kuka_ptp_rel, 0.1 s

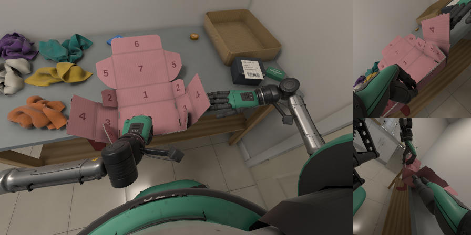R joints -5 33 15 105 94 -88 -79, 366 -253 811, 7 39 -92, 18 90 39, 29, tips 55 104 74, 27 143 97, 5 152 103, -18 145 97, -40 123 85. L joints 49 42 -87 141 -1 -92 80, 324 27 841, 14 -3 -99, -97 18 -15, 0, tips 16 -36 124, 22 -49 125, 5 -48 122, -12 -45 120, -28 -49 109. Torso joints 250. Base. Camera 121 -15 1285, 49 -12 -86, -20 -98 2

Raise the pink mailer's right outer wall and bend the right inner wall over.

R: PTP_REL {A1 2.80, A2 0.21, A3 -3.24, A4 0.55, A5 -1.23, A6 -0.18, A7 1.99}
R: GRIP(30.1)
